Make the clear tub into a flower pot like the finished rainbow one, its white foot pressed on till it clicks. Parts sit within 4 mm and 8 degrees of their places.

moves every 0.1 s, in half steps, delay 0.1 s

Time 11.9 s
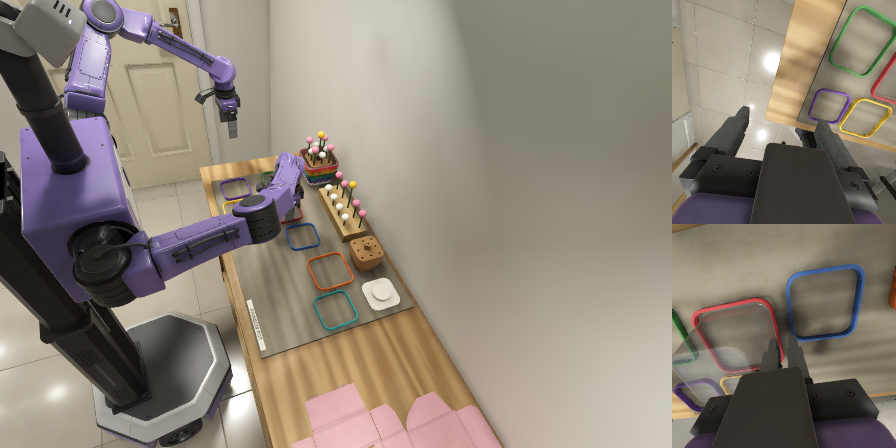C548 R488736464501600501539501408014e477653385 L427704536500600500549500413094e360608507

R584468416
R594480406
R600494401
R598512403e529508427
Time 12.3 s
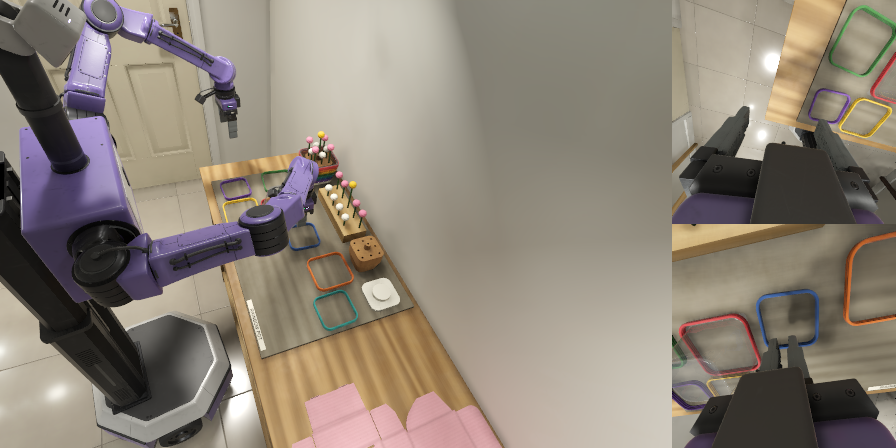C548 R500730452501600500540500408014e482650375 L427704536500600500549500413094e360607507

R594534406e524524435
R585554413498498502500e518536447
R575568425e514544461
R556570445
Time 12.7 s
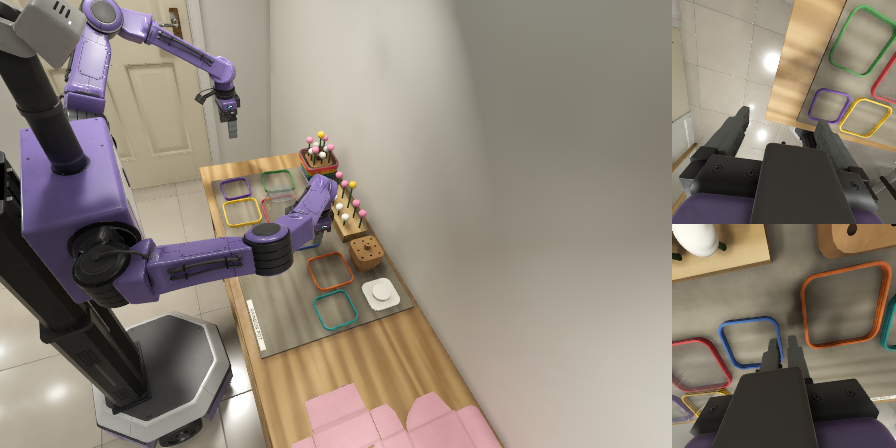C548 R514735438500600500540500409014e486652364 L427704536500600500549500413094e360608507

R535566464
R519552481
hold
hold
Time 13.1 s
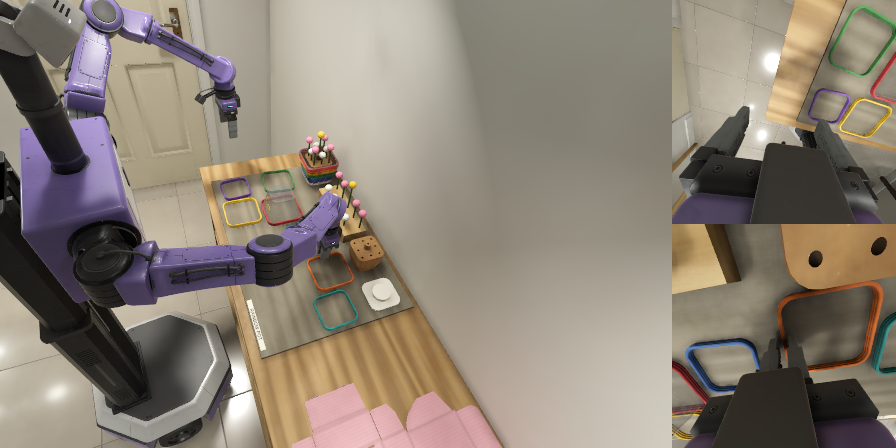C548 R520744432499600500541500409014e487658362 L427704536500600500549500413094e360607507

hold
R500502500
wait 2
R500500500500500500486
hold
